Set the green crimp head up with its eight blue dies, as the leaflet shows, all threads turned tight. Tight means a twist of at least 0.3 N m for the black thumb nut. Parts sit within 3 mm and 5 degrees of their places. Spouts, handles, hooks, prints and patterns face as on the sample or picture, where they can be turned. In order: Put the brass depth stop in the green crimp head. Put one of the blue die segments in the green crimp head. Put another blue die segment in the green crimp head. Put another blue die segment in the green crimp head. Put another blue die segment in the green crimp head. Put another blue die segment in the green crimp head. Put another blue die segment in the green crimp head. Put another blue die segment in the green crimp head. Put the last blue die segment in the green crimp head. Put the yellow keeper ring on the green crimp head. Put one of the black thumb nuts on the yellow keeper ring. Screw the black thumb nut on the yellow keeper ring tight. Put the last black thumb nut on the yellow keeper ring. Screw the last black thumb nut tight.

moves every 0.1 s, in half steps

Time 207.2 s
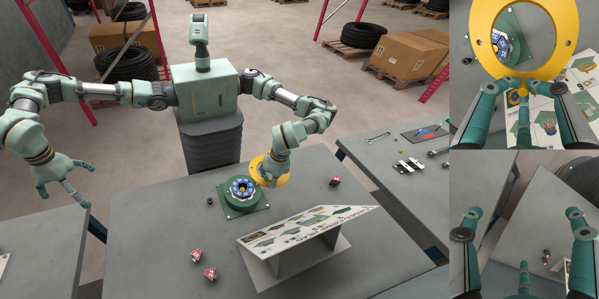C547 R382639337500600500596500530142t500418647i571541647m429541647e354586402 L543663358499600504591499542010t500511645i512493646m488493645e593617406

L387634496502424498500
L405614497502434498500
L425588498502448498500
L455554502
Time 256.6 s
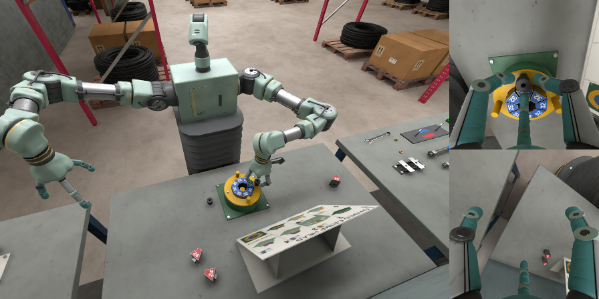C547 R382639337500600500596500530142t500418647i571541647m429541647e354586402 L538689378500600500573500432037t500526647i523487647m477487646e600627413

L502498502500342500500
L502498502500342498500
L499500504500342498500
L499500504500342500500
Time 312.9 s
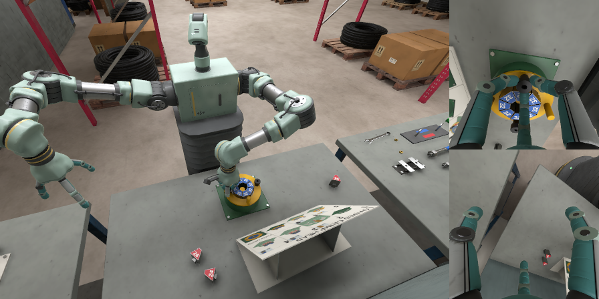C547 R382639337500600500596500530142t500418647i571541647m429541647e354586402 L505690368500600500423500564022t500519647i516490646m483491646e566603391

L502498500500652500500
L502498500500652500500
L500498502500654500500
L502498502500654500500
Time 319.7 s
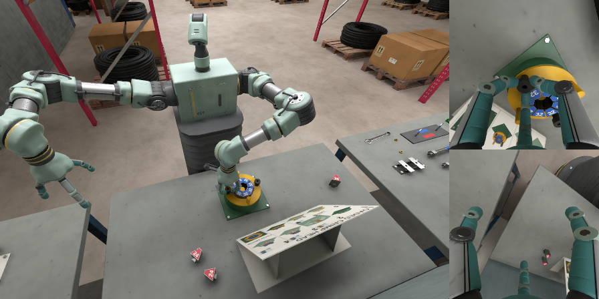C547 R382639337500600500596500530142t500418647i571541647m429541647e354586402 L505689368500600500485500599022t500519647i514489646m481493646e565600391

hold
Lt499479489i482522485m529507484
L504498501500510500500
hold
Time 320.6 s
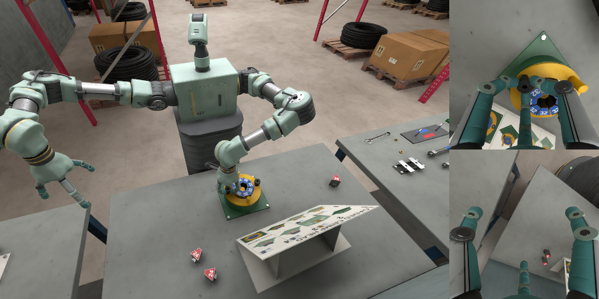C547 R382639337500600500596500530142t500418647i571541647m429541647e354586402 L505689368500600500496500600021t500519647i514490646m482493646e564600391

L504498501498526500500t499475486m534507479
L504498501500528500500
L504498501500530500500
L504498501500530500500t499475486i480527480
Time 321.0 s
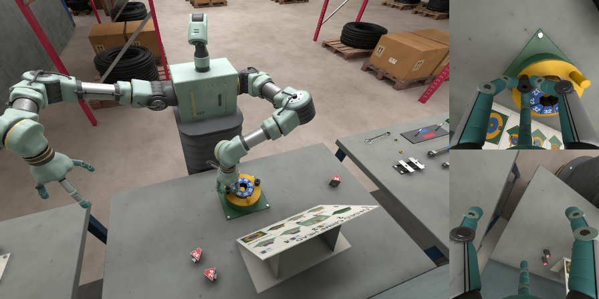C547 R382639337500600500596500530142t500418647i571541647m429541647e354586402 L505689368500600500507500600021t500519647i514489646m482493646e564599391

hold
L504498501498516500500t499475486m535506479
Lt499475486i480528480
Lt499475486m535505479
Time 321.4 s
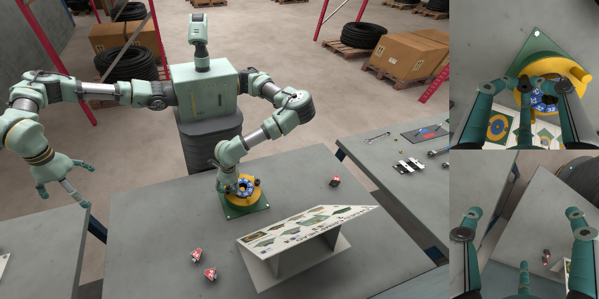C547 R382639337500600500596500530142t500418647i571541647m429541647e354586402 L505689368500600500515500599022t500519647i514489646m482493646e564599391

Lt499475486
Lt499475486i481529480
L502498502500500500500t498475486
Lt498475486i481530479m535504479
Lt498475486
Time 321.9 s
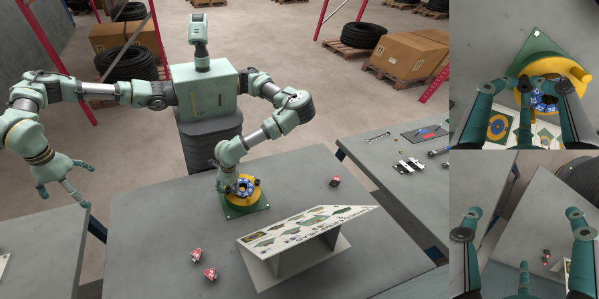C547 R382639337500600500596500530142t500418647i571541647m429541647e354586402 L505689368500600500515500599022t500519647i514489646m482493646e564599391

Lt498475486m536504479
L502498502500500500500t498475486i481530479
Lt498475486
Lt498475486i481530479
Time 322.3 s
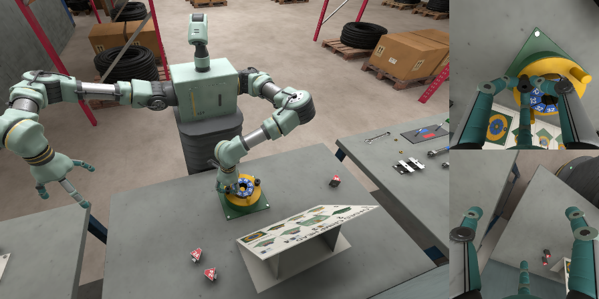C547 R382639337500600500596500530142t500418647i571541647m429541647e354586402 L505689368500600501514499599021t500519647i515490646m482492646e564599391

Lt498475486
Lt498476487i480529480m535505479
L502498502498502500500t499488495i489515492m517505492
L502496500498498500500t500501500i500500501m500500501
L504492501t500502500i501499500m499499500
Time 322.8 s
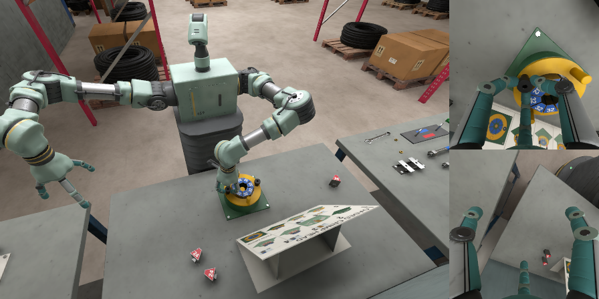C547 R382639337500600500596500530142t500418647i571541647m429541647e354586402 L505689368500600500512500599024t500521647i515489647m481493646e564599391

L504488503t500502500i503499500m498497500
L504476503500502502500t500502499i504499499m498497499
L502458502500504502500t500507499i508497499m493495500
L500436502500506502500t500508499i508497499m495496500
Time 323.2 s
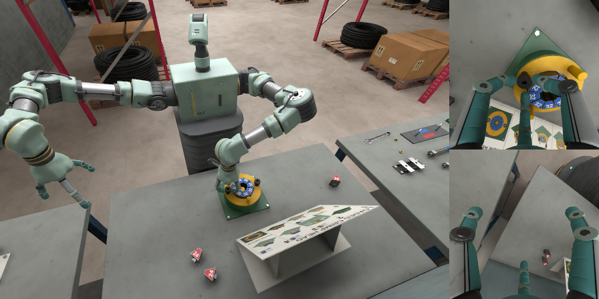C547 R382639337500600500596500530142t500418647i571541647m429541647e354586402 L505686368500600500513500599035t500526647i520487646m477489646e564597391

L499416504t500505500i506498501m497496501
L501406504500504500500i503499501
L501402504500504500500
L501414504500504500500m500499500
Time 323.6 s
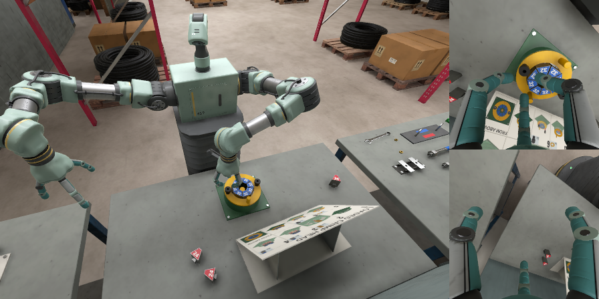C547 R382639337500600500596500530142t500418647i571541647m429541647e354586402 L505674368500600500515500599042t500529647i525485647m475486647e565589394

L501432504500506500500
L502456502
L502474502
hold
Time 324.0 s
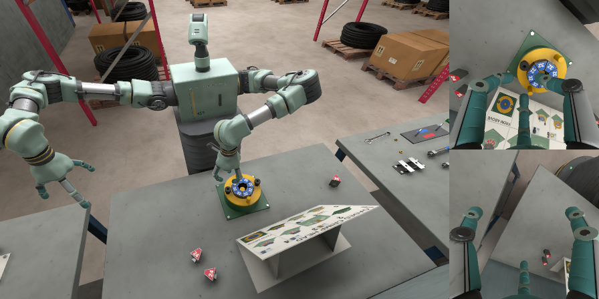C547 R382639337500600500596500530142t500418647i571541647m429541647e354586402 L505666368500600500517500598042t500529647i525485647m475486647e566584397

hold
hold
hold
hold
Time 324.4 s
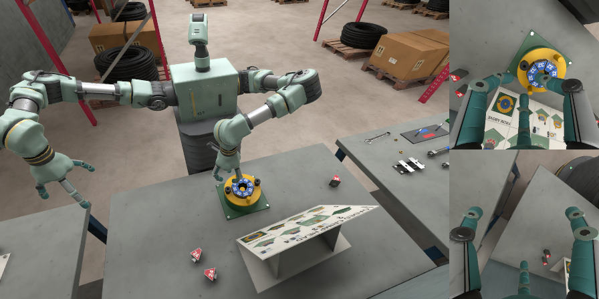C547 R382639337500600500596500530142t500418647i571541647m429541647e354586402 L505666368500600500518500598042t500529647i525485647m475486647e566584397

hold
hold
hold
hold
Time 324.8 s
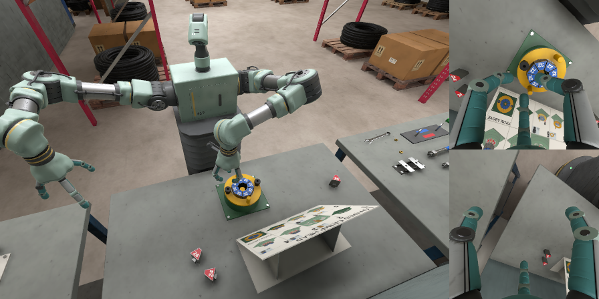C547 R382639337500600500596500530142t500418647i571541647m429541647e354586402 L505666368500600500518500598042t500529647i525485647m475486647e566584397

done
